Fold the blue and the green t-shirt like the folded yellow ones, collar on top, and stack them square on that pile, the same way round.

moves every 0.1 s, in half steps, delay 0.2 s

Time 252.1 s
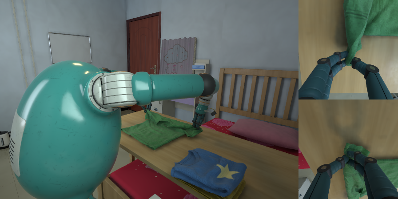C514 R573600482485598510429496430000t500494646i512504648m488504647e552528409 L497601558509598484429495430000t500507647i512493647m488495647e422531540

R500500500499500502500
hold
hold
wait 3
R502504501 L501504503
R504510502 L502510505
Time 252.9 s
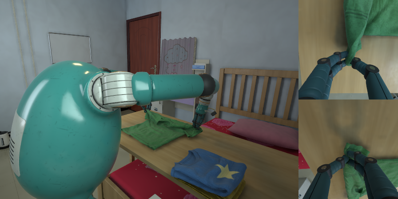C514 R573600482484598509429495430000t500494646i512504648m488504647e552528409 L497601558509598484429495430000t500507647i512493647m488495647e422531540

R503516503 L504516506
R505518504 L506518507
R505518504 L506520507501502498500e510504496
R505518504501500498500 L504520506e510504497
R505518504 L504516506
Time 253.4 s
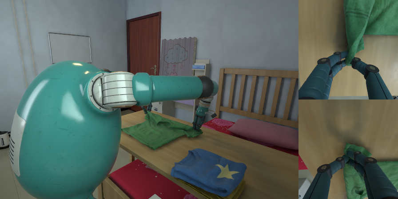C514 R574603482484598509429495430000t500494646i512504648m488504647e551530411 L498604559509598484429495430000t500507647i512493647m488495647e424533540

R505520504 L504518506
R505516504 L504516506
R504512502 L503514503503500499500
R502506501
hold
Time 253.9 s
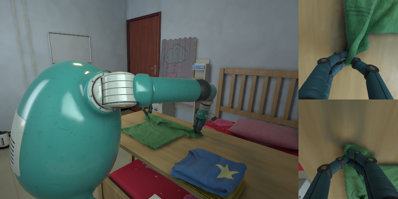C514 R575608483485598509429496430000t500494646i512504648m488504647e550534413 L499609561510598484428496430000t500507647i512493647m488495647e427535538

hold
L502500501
hold
hold
R502500501m500486493 L499500502t500480489
R506498500t500510494i500493496m500494496 L500500506t500489493i500506496m500507495
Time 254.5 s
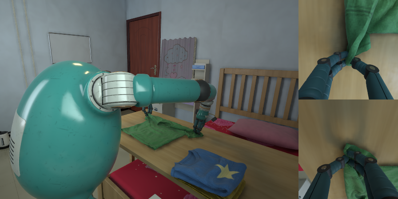C514 R575609483485598510429496430000t500494646i512504648m488504647e550534414 L499609561510598485428497430000t500507647i512493647m488495647e427535538

R507498499t500493498i500509498m500509499 L500500506t500507498i500492499m500491499
R507500499t500481499i500520499m500520499 L500498506t500519499i500482500m500480499
R507500499t500479500i500522500m500522500 L498498506t500522500i500480501m500478500
R504498500t500483501 L500498506i500485501
R504498500t500493500i500508500m500508500 L500500506t500507500i500493500m500492500
